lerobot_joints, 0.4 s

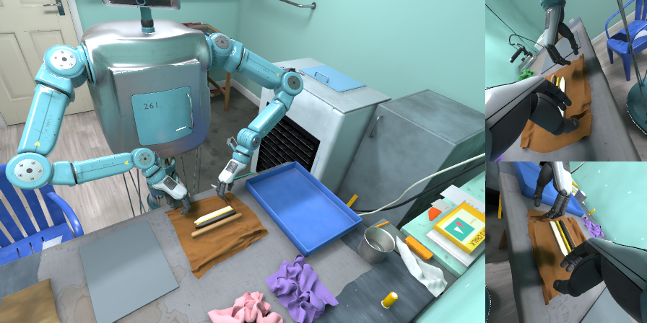R joints 50 36 -98 124 7 -65 66, 310 -44 46, 1 1 -100, 80 60 1, 29, tips 15 25 124, 21 69 126, 4 69 125. L joints 58 58 -99 120 42 -31 13, 321 145 47, 0 0 -100, -42 91 0, 30, tips 15 -25 124, 21 -69 125, 4 -69 125. Torso joints 378. Base. Camera 945 -253 814, -62 46 -64, 53 84 9
{"right_j1.pos": 49.6, "right_j2.pos": 36.0, "right_j3.pos": -97.8, "right_j4.pos": 123.7, "right_j5.pos": 6.7, "right_j6.pos": -65.0, "right_j7.pos": 65.7, "right_grip.pos": 31, "right_thumb_x.pos": 15.2, "right_thumb_y.pos": 24.7, "right_thumb_z.pos": 124.2, "right_index_x.pos": 21.2, "right_index_y.pos": 68.9, "right_index_z.pos": 125.7, "right_middle_x.pos": 4.0, "right_middle_y.pos": 69.5, "right_middle_z.pos": 125.3, "left_j1.pos": 57.9, "left_j2.pos": 57.6, "left_j3.pos": -99.1, "left_j4.pos": 120.4, "left_j5.pos": 41.9, "left_j6.pos": -31.2, "left_j7.pos": 13.3, "left_grip.pos": 31, "left_thumb_x.pos": 15.2, "left_thumb_y.pos": -24.6, "left_thumb_z.pos": 124.1, "left_index_x.pos": 21.0, "left_index_y.pos": -69.2, "left_index_z.pos": 125.2, "left_middle_x.pos": 3.9, "left_middle_y.pos": -69.1, "left_middle_z.pos": 125.2, "t1.pos": 377.6, "forward.pos": 0.0, "left.pos": 0.0, "turn_left.pos": 0.0}

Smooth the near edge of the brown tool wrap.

{"right_j1.pos": 57.4, "right_j2.pos": 37.3, "right_j3.pos": -102.3, "right_j4.pos": 120.1, "right_j5.pos": 16.6, "right_j6.pos": -50.4, "right_j7.pos": 51.7, "right_grip.pos": 31, "right_thumb_x.pos": 14.7, "right_thumb_y.pos": 24.2, "right_thumb_z.pos": 124.2, "right_index_x.pos": 21.2, "right_index_y.pos": 69.0, "right_index_z.pos": 125.7, "right_middle_x.pos": 4.1, "right_middle_y.pos": 68.7, "right_middle_z.pos": 124.8, "left_j1.pos": 63.2, "left_j2.pos": 55.2, "left_j3.pos": -104.0, "left_j4.pos": 117.0, "left_j5.pos": 51.7, "left_j6.pos": -27.7, "left_j7.pos": 2.7, "left_grip.pos": 31, "left_thumb_x.pos": 15.3, "left_thumb_y.pos": -24.3, "left_thumb_z.pos": 124.2, "left_index_x.pos": 20.9, "left_index_y.pos": -68.9, "left_index_z.pos": 125.2, "left_middle_x.pos": 3.9, "left_middle_y.pos": -69.2, "left_middle_z.pos": 125.2, "t1.pos": 377.8, "forward.pos": -0.2, "left.pos": 0.0, "turn_left.pos": 0.0}
